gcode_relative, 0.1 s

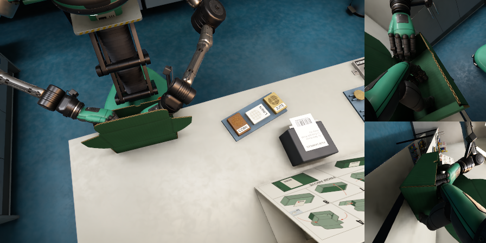R 536 -71 882, 66 11 -75, -1 99 14, 15, tips 15 32 122, 21 61 123, 4 63 123, -12 66 121, -27 68 109. L 526 71 868, 1 1 -100, 3 100 1, 43, tips 15 -18 124, 21 -75 125, 4 -76 125, -12 -76 122, -27 -78 109. Base. Camera 844 94 1565, -39 10 -92, 29 96 -2

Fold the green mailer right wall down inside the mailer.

T1 G91 G1 X-0.2 Y-0.5 Z-1.1 A-3.6 B-0.1 C0.0 S0.5
T1 M100 (thumb) 0.0 0.9 -0.2
T2 G91 G1 X0.0 Y0.0 Z0.0 A0.0 B0.0 C0.0 S45.1
T2 M100 (index) -0.1 -1.9 0.2
